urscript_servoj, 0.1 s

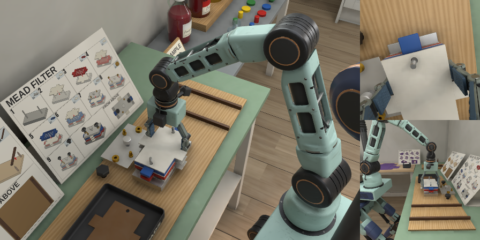R joints 5 20 14 110 -7 51 -89, 472 48 864, 0 -1 -100, -98 -19 1, 99. Torso joints 240. Base. Camera -52 665 1824, 42 -54 -73, -79 -62 1
servoj([0.0930, 0.3556, 0.2445, 1.9159, -0.1147, 0.8873, -1.5564])
rq_move(72)
set_torso([0.240])
set_base([0.000, 0.000, 0.0000])

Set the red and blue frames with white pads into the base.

servoj([0.0950, 0.3613, 0.2444, 1.9223, -0.1137, 0.8723, -1.5586])
rq_move(89)
